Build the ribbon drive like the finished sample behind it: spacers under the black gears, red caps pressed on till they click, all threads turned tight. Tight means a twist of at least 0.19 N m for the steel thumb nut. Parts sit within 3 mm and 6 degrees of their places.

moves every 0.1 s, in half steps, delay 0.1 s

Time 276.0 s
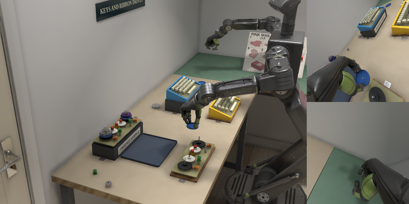C525 R601673854500600500427500568009t517530606i518565608m506543574r490540566l478539559e696621830 L543688600500600500554501416036t514480624i524429625m506427625r490457555l478458551e625622574

L532510452500506500500
L517520473
L508522488
L503514497
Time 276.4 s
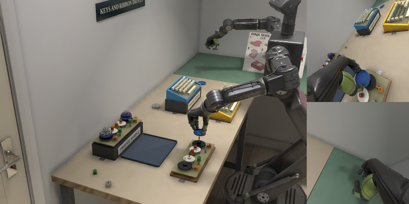C525 R601673853500600500427500568009t517530606i518565608m506543574r490540566l478539559e696621830 L549691591500600501551501414036t514480624i524429625m506427625r490457555l478458551e630621573

L502506499
hold
L501498502
hold
hold
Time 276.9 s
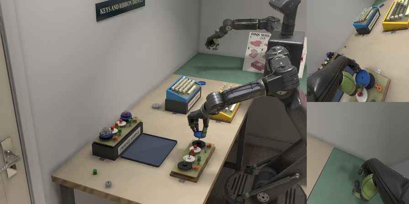C525 R601673854500600500427500568009t517530606i518565608m506543574r490540566l478539559e696621830 L549693591500600501551500414036t514480624i524429625m506427625r490457555l478458551e629621573

hold
hold
L501498502
hold
L501498502
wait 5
L498502501498500496500
L496504502499500492500
